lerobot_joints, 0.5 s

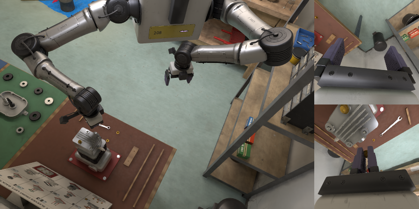R joints 35 72 -44 121 74 -91 -71, 395 -387 278, 0 0 -100, -92 -39 0, 9. L joints 107 7 -116 138 -96 61 -51, 250 11 319, 0 0 -100, 0 100 0, 94. Torso joints 519. Base. Camera 877 -327 1164, -50 21 -84, 22 97 12
{"right_j1.pos": 34.6, "right_j2.pos": 72.3, "right_j3.pos": -44.1, "right_j4.pos": 121.1, "right_j5.pos": 73.6, "right_j6.pos": -90.6, "right_j7.pos": -70.9, "right_grip.pos": 10, "left_j1.pos": 107.0, "left_j2.pos": 7.1, "left_j3.pos": -116.5, "left_j4.pos": 138.0, "left_j5.pos": -96.5, "left_j6.pos": 61.4, "left_j7.pos": -51.5, "left_grip.pos": 100, "t1.pos": 518.9, "forward.pos": 0.0, "left.pos": 0.0, "turn_left.pos": 0.0}

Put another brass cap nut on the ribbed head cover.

{"right_j1.pos": 42.9, "right_j2.pos": 66.7, "right_j3.pos": -46.5, "right_j4.pos": 115.9, "right_j5.pos": 74.5, "right_j6.pos": -95.9, "right_j7.pos": -120.9, "right_grip.pos": 0, "left_j1.pos": 107.0, "left_j2.pos": 7.2, "left_j3.pos": -116.5, "left_j4.pos": 138.0, "left_j5.pos": -96.5, "left_j6.pos": 61.4, "left_j7.pos": -51.5, "left_grip.pos": 100, "t1.pos": 518.7, "forward.pos": 0.0, "left.pos": 0.0, "turn_left.pos": 0.0}
